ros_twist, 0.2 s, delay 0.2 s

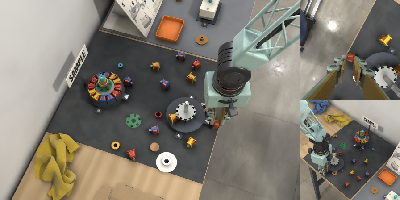R 722 145 51, 0 0 -100, 94 34 0, 21. Camera 731 649 1131, 19 -41 -89, -94 -33 -5

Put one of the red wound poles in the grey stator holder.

twist: {linear: {x: 0.003, y: 0.003, z: 0.166}, angular: {x: 0.00, y: 0.00, z: 0.00}}
gripper: {position: 0.013}
